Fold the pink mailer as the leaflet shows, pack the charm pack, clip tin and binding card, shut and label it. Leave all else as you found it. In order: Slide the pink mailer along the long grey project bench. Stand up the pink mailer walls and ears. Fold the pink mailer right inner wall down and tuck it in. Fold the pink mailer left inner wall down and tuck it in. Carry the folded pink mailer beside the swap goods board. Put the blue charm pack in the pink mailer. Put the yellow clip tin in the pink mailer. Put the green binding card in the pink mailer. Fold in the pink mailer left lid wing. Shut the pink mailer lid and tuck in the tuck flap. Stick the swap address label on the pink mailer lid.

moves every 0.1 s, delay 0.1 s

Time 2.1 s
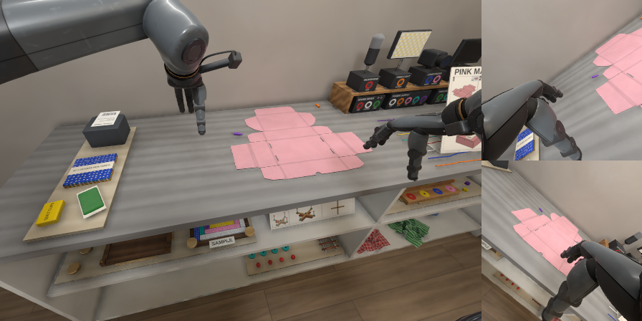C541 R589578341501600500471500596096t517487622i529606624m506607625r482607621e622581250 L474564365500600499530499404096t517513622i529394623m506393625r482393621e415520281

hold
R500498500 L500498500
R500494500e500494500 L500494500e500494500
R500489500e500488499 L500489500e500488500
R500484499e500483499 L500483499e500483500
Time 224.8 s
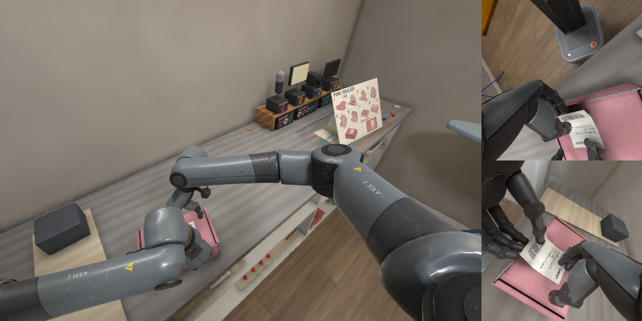C540 R459644342528596508413528459053t517513623i527584624m506582624r484581621e548571325 L465641320472570565437435542021t517472624i525435624m506434624r486434621e390584258

L500501501498501501500
Ri500497500 L501502502497503502500
Ri500496500 L501502503495506503500
L501503503492508505500
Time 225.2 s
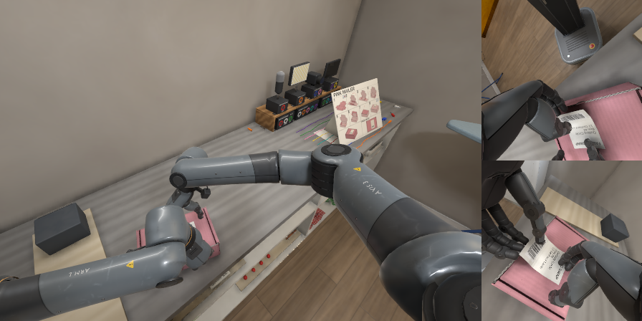C540 R459644342528596508413529459053t517513623i527583624m506582624r484581621e548571325 L465642320473572564439435546021t517472624i525435624m506434624r486434621e391583260

Rm500504502 L500503505491509506500
Ri500498501 L499504506492508505500
L498503506493506503500
L498502506495504502500
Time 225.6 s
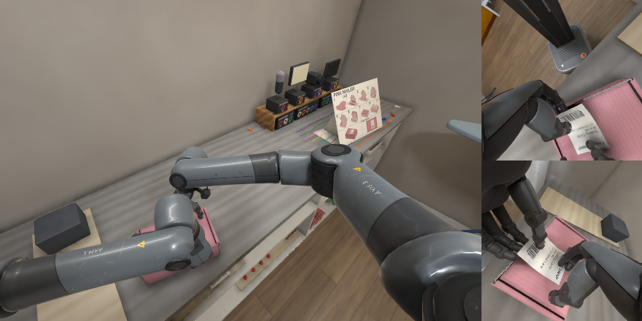C540 R459644342528596509414529459051t517513623i527580625m506582624r484581621e548571325 L465643322475577559450437560021t517472624i525435624m506434624r486434621e394580266

L499501504497502501500
L499501503
Ri500500499m500504502
hold
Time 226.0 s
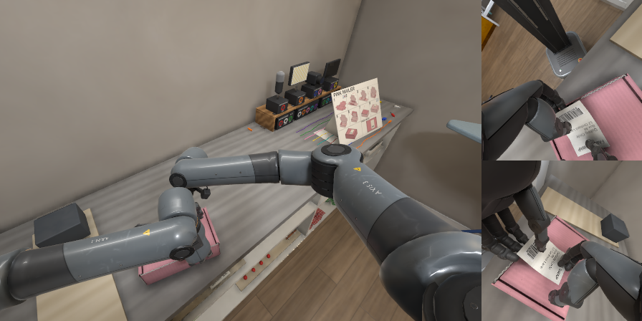C540 R459644342528596509414529459051t517513623i527580625m506581624r484581621e548571325 L465643323475579557453439564021t517472624i525435624m506434624r486434621e395580267

Ri500501500
Lt501492500i499506499r500496500
Rm500504503 L500501501t502490499i499507498
Ri500501500 Lt502489498i499507498r500497500
Rm500503503 Lt502488497i499507497
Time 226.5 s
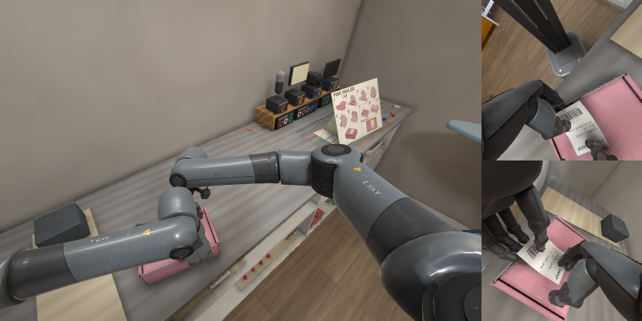C540 R459644342528596509414529459051t517513623i527580625m506581624r484581621e548571325 L465643323475579557453439564010t518465623i525441623m506434624r485431621e395580267

Ri500502500 Lt502489497i499507497
Lt502490497i499506497
Rm500504503 Lt502490497i499506497
Lt502489496
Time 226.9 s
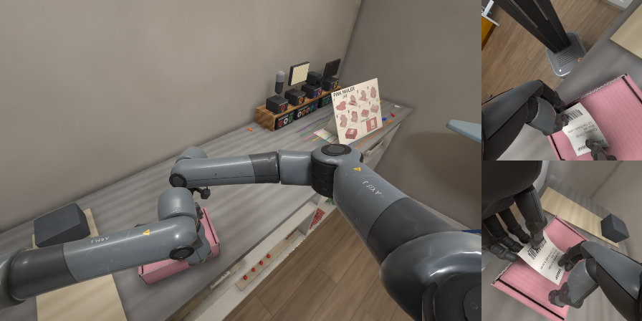C540 R459644342528596509414529459051t517513623i527581625m506581624r484581621e549571325 L465643323475578557453439564001t520457622i524444621m506434624r485430621e395580267

Lt502488496
Lt503487494
Lt503485493
Lt503485493
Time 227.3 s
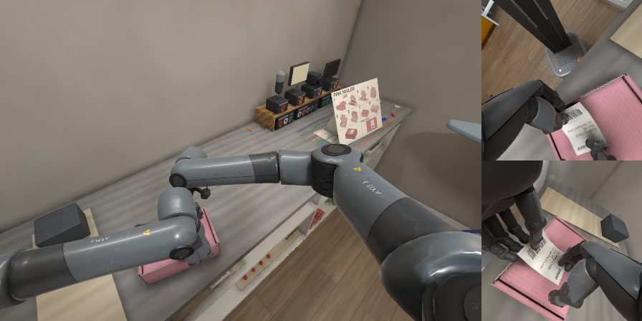C540 R459644342528596509414529459051t517513623i527581625m506580625r484581621e549571325 L465643323475578557453439564000t520455621i524443622m506434624r485430621e395580267

Rm500505502
R505507502
R505503503
R509498505499501500500m500505502 L500500502
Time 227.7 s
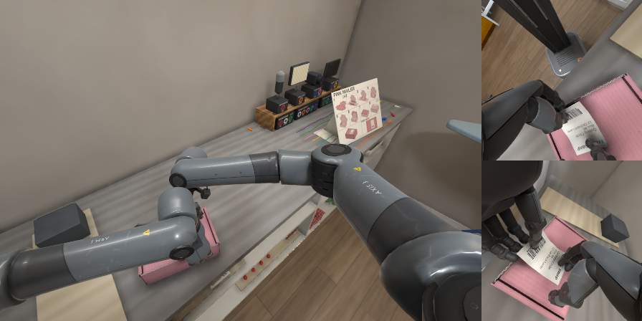C540 R459644342528596509414529459052t517513623i527582625m506581625r484581621e549570325 L465643323475578557453439564000t520453621i525442622m506434624r485430621e395580267

R515495507498501504500
R524496510497501511500i500499500m500501500 L500500502
R533499513495501518500m500497499 L500500501
R537505513495502519500m500496498
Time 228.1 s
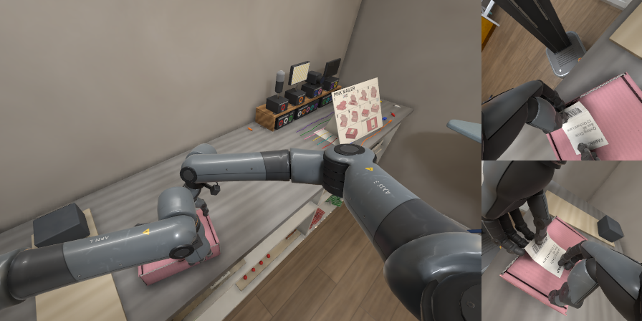C541 R466642345517598505411517459054t517513623i527581625m506585626r484581621e563572323 L465643323475579557453439564000t520453621i525442622m506434624r485430621e395580266

R533509512495502517500e540512486
R523512509496502513500m500498499e525510489
R511514505 L499499501
R503513501500500501500 L498496502501498498500
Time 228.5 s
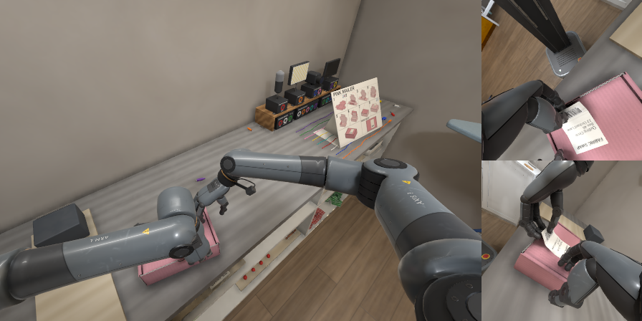C541 R477647349494600497408493460052t517513623i527581625m506581625r484581621e574577318 L464643323475579557453439564000t520453621i525442622m506434624r485430621e394580266

R500509500 L497492504501496497500
R501509500500500499500 L496489507502494496500
L497487509502494496500t501496498
Rm500502502 L496487509502496497500t502494497
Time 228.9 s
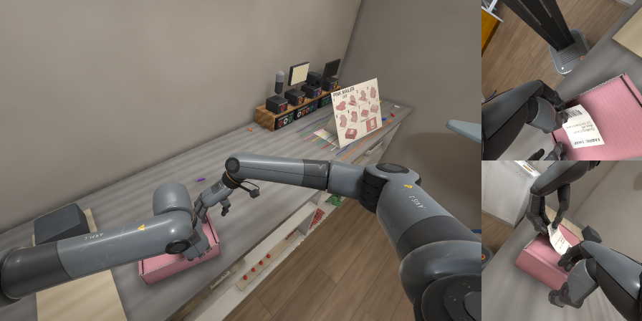C540 R476648350492600498409491460051t517513623i527580625m506580623r484581621e575578318 L463639325475578557446440559000t520453621i525442622m506434624r485430621e393579265

Ri500501500 L496486509503498499500t502492496
L495485510503499501500t503489495
Rm500503502 L495484511503500502500t503487494
R502508500 L495482512504500502500
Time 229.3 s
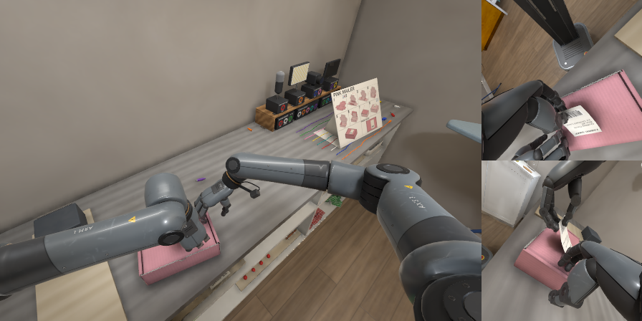C540 R476647350491600498409491460051t517513623i527580625m506580624r484581621e575578318 L461632329474576559444438555000t520454621i525442622m506434624r485430621e392576266

L494480512504500502500
R501508500m500503502 L493481512504500502500
Rm500503503 L494486509503500501500
L497491506502500501500
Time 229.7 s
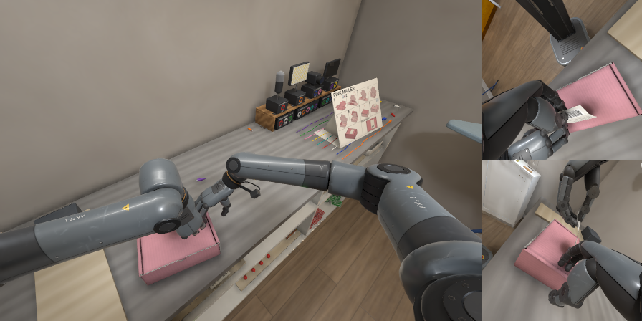C540 R477647350491600498409491460051t517513623i527581625m506580624r484581621e575578318 L459624333472572564446433551000t520453621i525442622m506434624r485430621e391572266

Rm500504503 L498496504
hold
hold
hold
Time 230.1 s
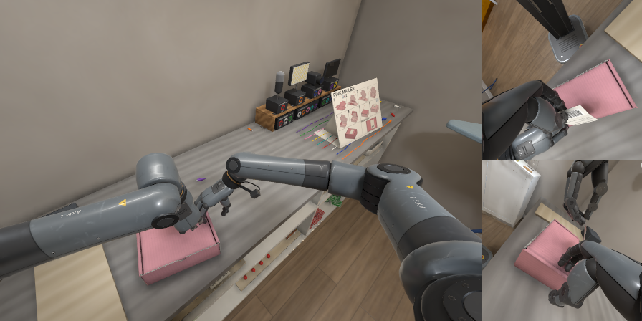C540 R477647350491600498409491460051t517513623i527581625m506580624r484581621e575578318 L458622334471571565446432550000t520453621i525442622m506434624r485430621e391571267

Rm500505503 L499507501501499499500e497499497
L498513501501499498500e497503495
L497518500501499497500
R500509500m500506502 L496522499501499497500
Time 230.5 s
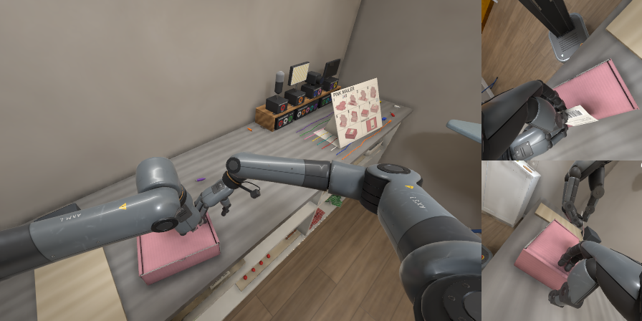C540 R477647350491600498409491460051t517513623i527581625m506580625r484581621e575578318 L458626334472570565445433549000t520453621i525442622m506434624r485430621e390573265

L498522497501499498500
L501519496500499499500
L503518495498500499500
L502517495497500498500
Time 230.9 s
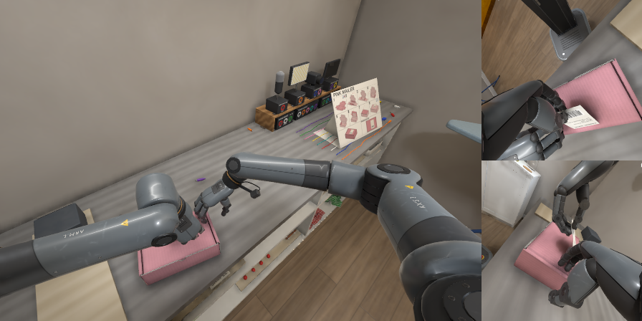C540 R477647350491600498409491460051t517513623i527581625m506580624r484581621e575578318 L458634332473571565442434548000t520453621i525442622m506434624r485430621e390577263

L501517495496500498500
Rm500506502 L501516496495500498500
L501514498496500498500
L501510499497500499500
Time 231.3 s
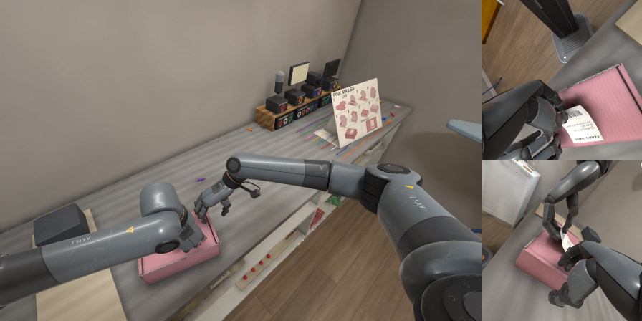C540 R477647350491600498409491460051t517513623i527581625m506580624r484581621e575578318 L459641330475575561440438551000t520453621i525442622m506434624r485430621e391580262

Rm500507502 L500506500
Rm500507503
hold
hold
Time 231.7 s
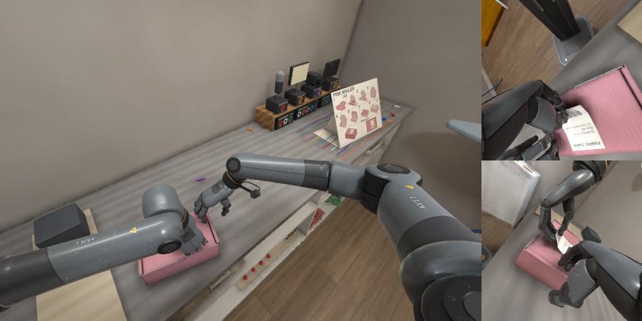C540 R477647350491600498409491460052t517513623i527581625m506581624r484581621e575578318 L459643329475576560440439552000t520453621i525442622m506434624r485430621e391580262

R500503500
R499498499499500496500
R494493498500500493500m500507502
R487488496502499490500m500504500
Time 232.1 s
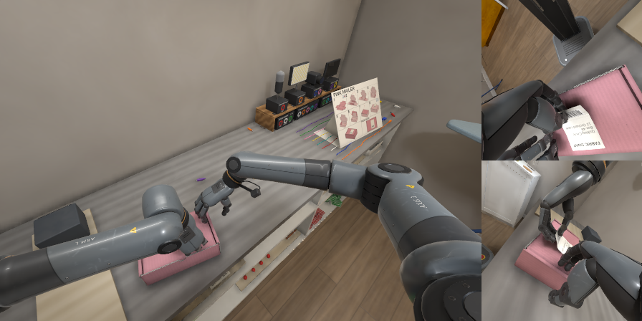C541 R477646349494600497409493460054t517513623i527581625m506585627r484581621e574576318 L459643329475576560440440553000t520453620i525442622m506434624r485430621e391580262

R481488495503498487500m500498499
R477492495504498484500m500495498 L500500500
R477495495505499482500m500495498
R478497495505499484500m500496499
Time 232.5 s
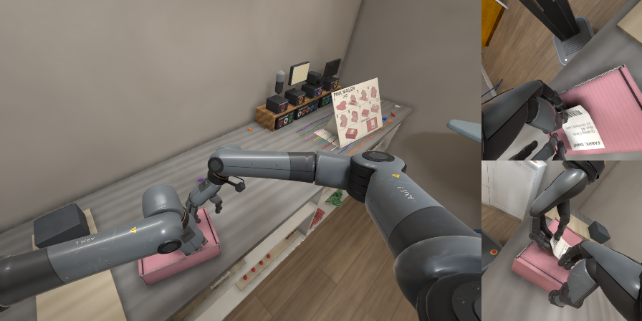C540 R470642347514599503410514459053t517513623i527581625m506584626r484581621e561571323 L460643329475576560440440553000t520453620i525442622m506434624r485430621e391580262

R484501497503499488500
R490506498502499492500m500499500
R496510499
R499510499
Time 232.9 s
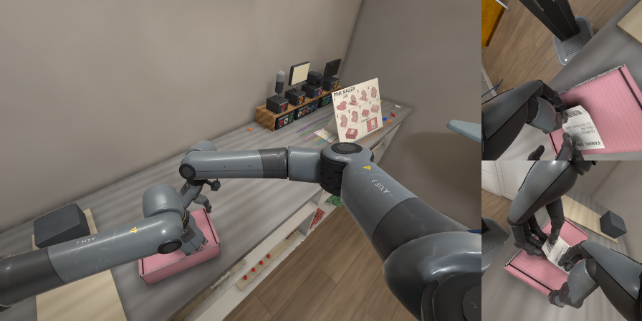C540 R465644346530595508414531459052t517513623i527581625m506581625r484581621e551570324 L460643329475576560440440553000t520453620i525442622m506434624r485430621e392580262

R501508500
hold
R502505501m500502500
R502502500m500503501e501496501
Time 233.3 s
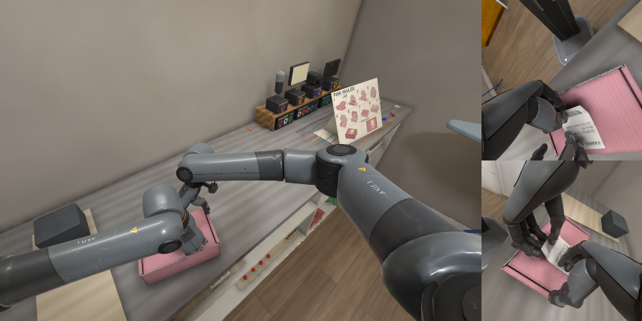C540 R464644347529595508414530459050t517513623i526579624m506579624r484581621e551571324 L459643329475576560440439552000t520453620i525442622m506434624r485430621e391580262

R499496499i500503501
R495491497m500503501
R486491494i500501500m500501500
R479495491i500499500
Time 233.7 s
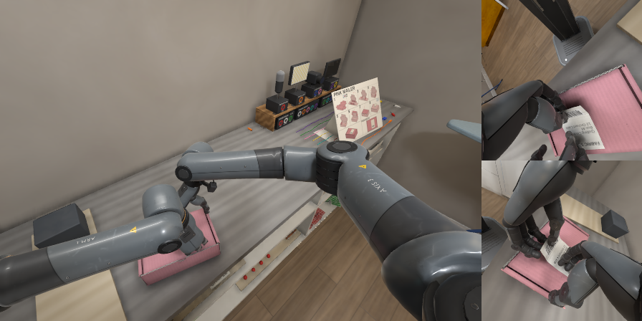C541 R463642345530595508414531459053t517513623i527582625m506582625r484581621e549569324 L460643329475576560440440553000t520453620i525442622m506434624r485430621e391580262

R477500490m500499499
R480503492i500499500
R487508494m500499500
R494511497
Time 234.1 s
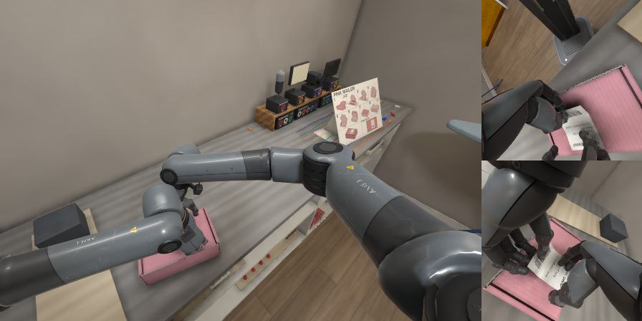C541 R454642342530595508414531459052t517513623i527581625m506581624r484581621e542570324 L460643329475576560440440553000t520453620i525442622m506434624r485430621e392580262

R499510499
R501508500
R502508501
R502506501i500504500m500502500
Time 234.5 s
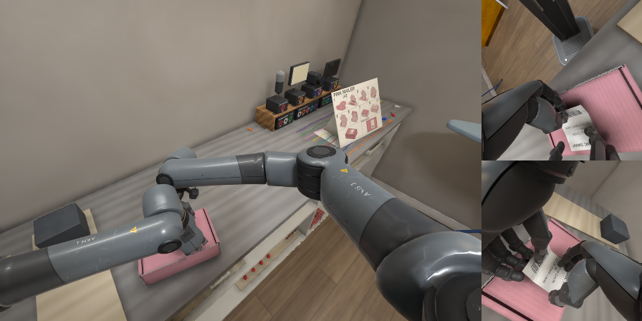C540 R452644341529595508414530459049t517513623i526578624m506579624r484581621e541571324 L459643329475576560440439552000t520453620i525442622m506434624r485430621e391580262

R503502501m500503501
R504497501i500505500m500504501
R507493503i500505500
R510491506i500501500
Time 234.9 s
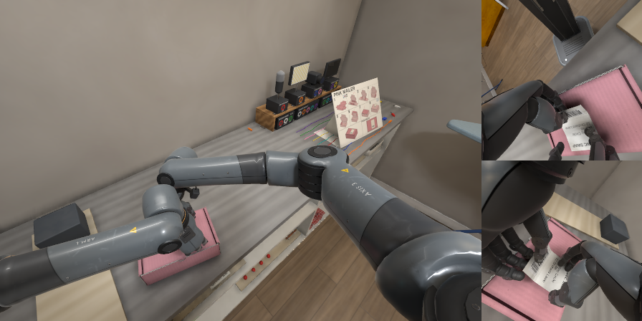C541 R454643341530595508414530459052t517513623i527582624m506582625r484581621e543571324 L460643329475576560440440553000t520453620i525442622m506434624r485430621e391580262

R512496507i500499500m500499500
R512503506e508497501
R508509504
R503512502i500499500
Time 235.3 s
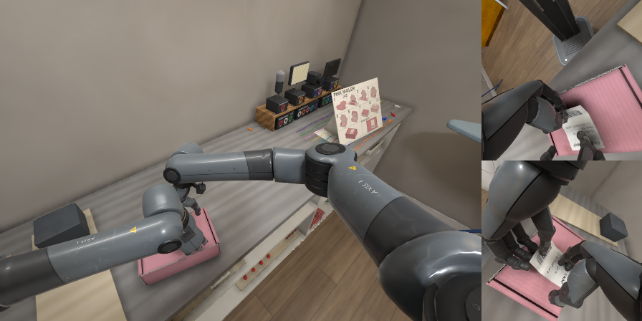C540 R458643344530595508414531459052t517513623i527582624m506582625r484581621e546570324 L460643329475576560440440553000t520453620i525442622m506434624r485430621e391580262

R500512500
R501512501
R503512501i500502501m500503501
Rm500505501
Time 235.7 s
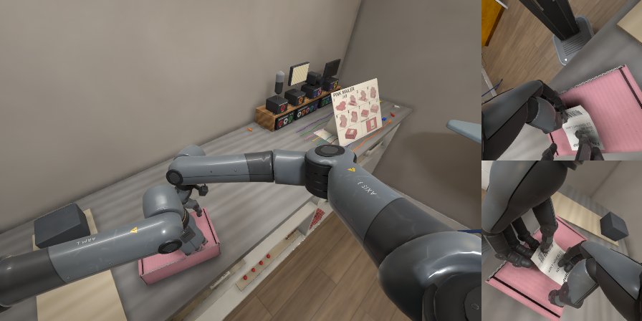C540 R457645345528596508414529459048t517513623i526578624m506577624r484581621e545571325 L459643329475576560440439552000t520453620i525442622m506434624r485430621e391580262

Ri500505501m500506501
R504511502m500507501
Ri501506501m500508501
Rm500508502
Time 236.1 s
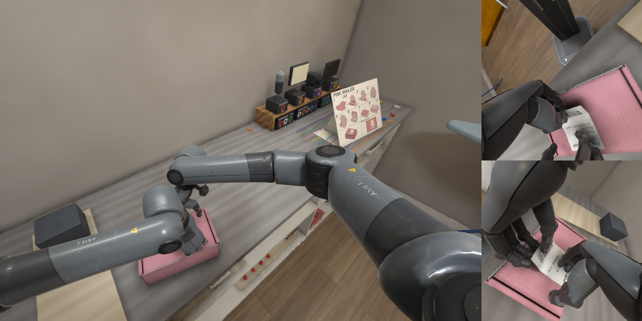C540 R457645345528596508414528458049t517513624i526578624m506578624r484581621e546571325 L459644329475576560440439552000t520453620i525442622m506434624r485430621e391580262

Ri501507502m500508502 Lt498510503i500501500m500495500r500496500
Rm500508502 Lt498509502i500501500
Ri501507501m500509502 Lt498510502i500500499r500495500
Ri501508501 Lt499508501i500501500m500496501
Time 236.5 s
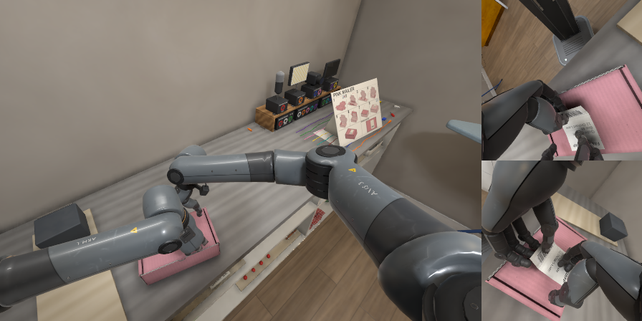C540 R458645345528596508414528458050t517513624i526579625m506579624r484581621e546571325 L459644329475576560440439552007t518460622i525441623m506430624r485427621e391580262

Rm500509502 Lt499508501r500498500
R502512501i501508500 Lt499508500
Ri501508500m500509502 Lt498508500i500501499m500499500
Ri501509500 Lt498508500i500501499
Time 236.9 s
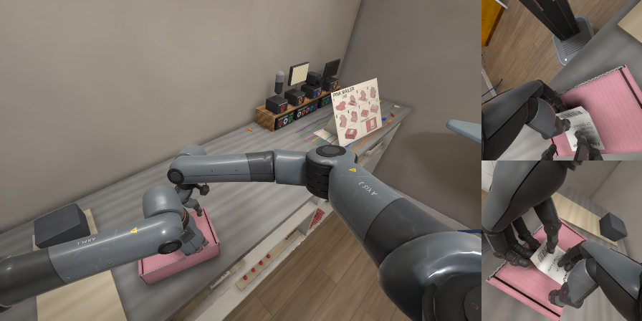C540 R458644345528596508414528458050t517513623i526579625m506580624r484581621e545571325 L459643329475576560440439552018t517469623i525441623m506427625r485424621e391580262

Ri501509500m500510502 L499500501t498509500
Lt499507500
hold
Ri501510500m500510502
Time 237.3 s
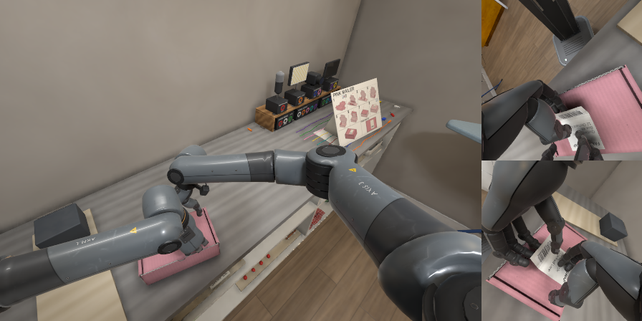C540 R457644345528596508414528458050t517513623i527580625m506580624r484581621e545571325 L459643329475576560440439552028t515478623i525440623m506427625r485424621e391580262

hold
Rm500511502
L500500500
L501500498
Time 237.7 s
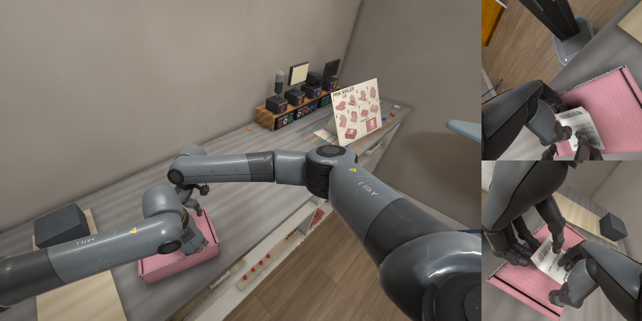C540 R458644345528596508414528458051t517513623i527580625m506580624r484581621e546571325 L459643329475576560440439552029t515479623i525440623m506427625r485424621e391580262

L501501496
Ri501510499 L501501496
hold
Ri501510500m500511503 L500500499
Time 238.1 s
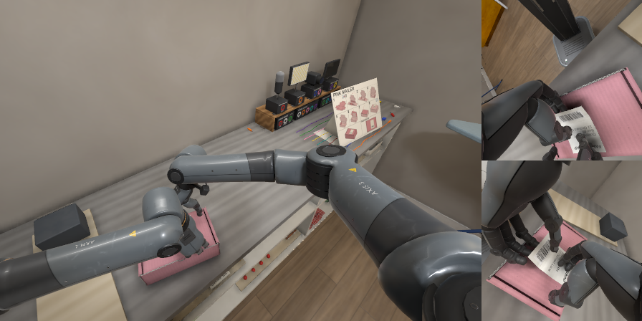C540 R458644345528596508414528458051t517513623i527580624m506581624r484581621e546571325 L460643328475576560440439552029t515479623i525440623m506427625r485424621e390580262

hold
Ri501511501 L500500500
Rm500512503
L501500497
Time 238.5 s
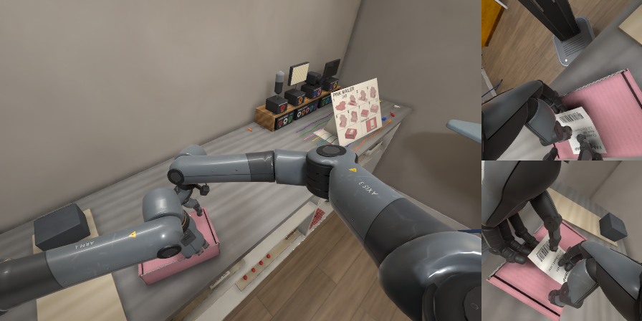C540 R458644345527596508414528458051t517513623i527580624m506581624r484581621e546571325 L460643327475576560440439552029t515479623i525440623m506427625r485424621e390580262

L502500495
L503500493
L504500491
hold
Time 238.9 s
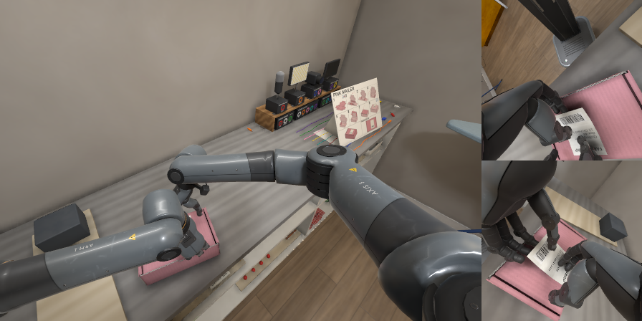C540 R458644345527596508414528458052t517513623i527583625m506581625r484581621e546571324 L461643325475576560440439552028t515479623i525441622m506427625r485424621e390581261

hold
Ri501508500 Lt500501501
Ri501507500m500512502 L499502503
R502513500 L499501502t502497501i501493503m500503500r500503500
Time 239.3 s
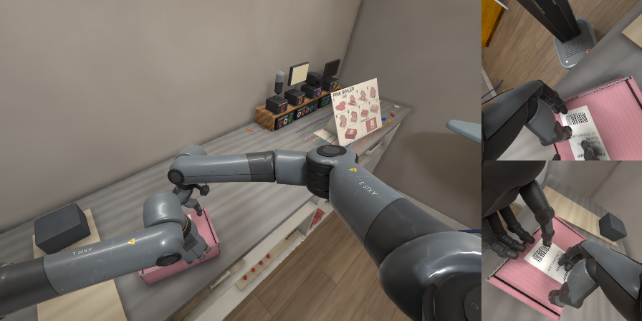C540 R457644345527596509413528459052t517513623i527583625m506581625r484581621e546571325 L461643324475576560440439552029t515480623i525442622m506427625r485424621e390581261

Ri501506500 L495497498498495498500t502493500m500506500r500505500
L491493494497489497500t501493500r500505500
L486488490495483496500t501497500m500502500r501506500
Ri500505500 L483484487494478495500t500495499i500502499m500501499r501506500
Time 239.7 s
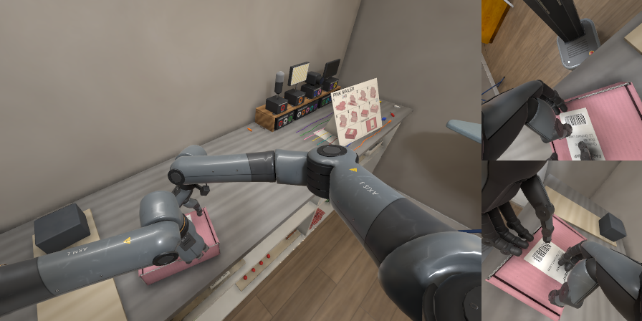C540 R458644345527596509413528459053t517513623i527583625m506581625r484581621e546571325 L459641322471578555433442547024t517474624i525435625m506432625r485429621e388580258

L479484488493475494500t500498500i500500499m500502500
Ri500504500 L477488492492475493500t500499500i500499500r500502500
L473494499491477490500m500502500
Rm500513502 L469500505491478486500
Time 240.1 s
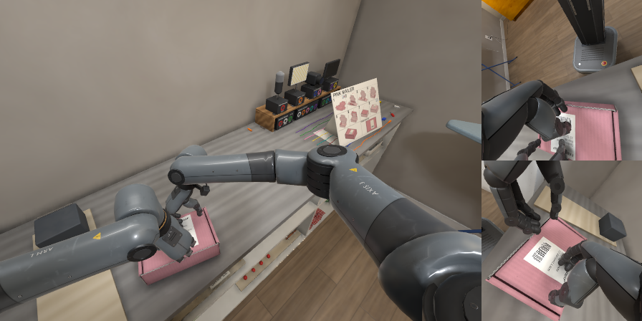C540 R458644345527596509413528459052t517513623i527583625m506581625r484581621e546571325 L451634316463586534415454525021t517472624i525435624m506434625r486434621e382577250

Ri500503500 L467504509492479485500
L466506510492479485500
Ri500502500 L465507511492480484500
L466507510492480484500
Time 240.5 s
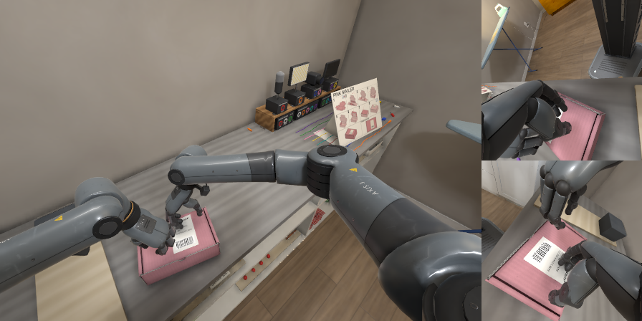C540 R458644345527596509413528459052t517513623i527583625m506581624r484581621e546571325 L438636318476596513403476500021t517472624i525434625m506434624r486434621e378575241

L469508509493482486500
Ri500502500 L474510508494485489500
Ri500501500 L484513506496490493500
Rm500514502 L492516504498496497500
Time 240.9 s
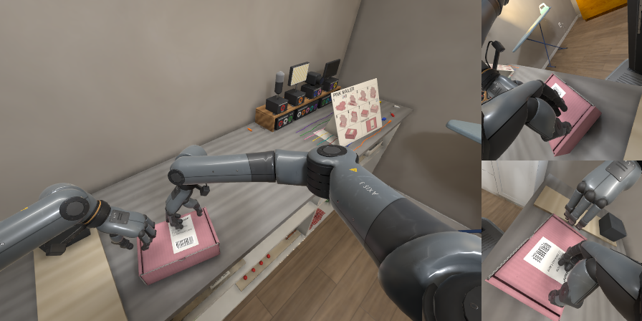C540 R458644345527596509413528459052t517513623i527583624m506580624r484581621e546571325 L426639320493600500403493477021t517472624i525434625m506434624r486434621e377576236

L497518502499499499500
L499518502
Ri500500501 L500515502e501503502
Rm500515502 L499511502
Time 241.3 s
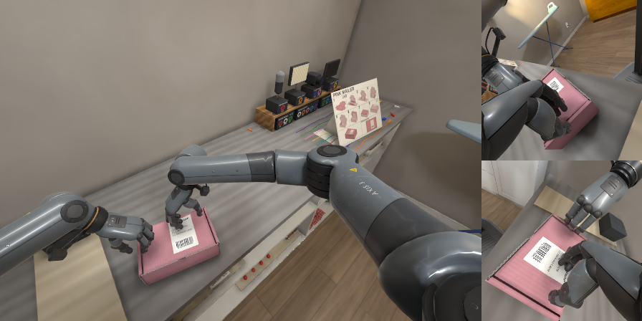C540 R457644345527596509413528459052t517513623i527582624m506580624r484581621e546571325 L426646320495600499403495476021t517472624i525434625m506434624r486434621e378578237

L499506502
Ri500499500
hold
hold
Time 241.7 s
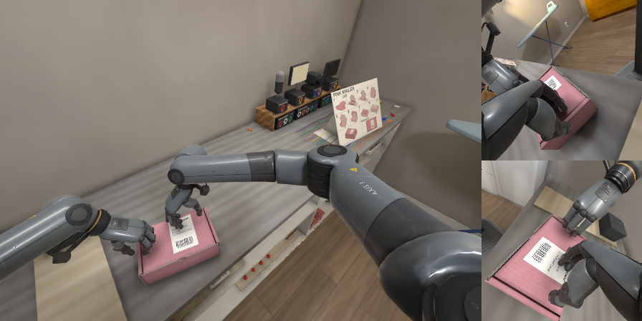C540 R457644345527596508413528459052t517513623i527582625m506581624r484581621e546571325 L426648320495600499403495476021t517472624i525434625m506434624r486434621e378578237

L499504502
L499506502
L499508502
Ri500498501m500516503 L499508502
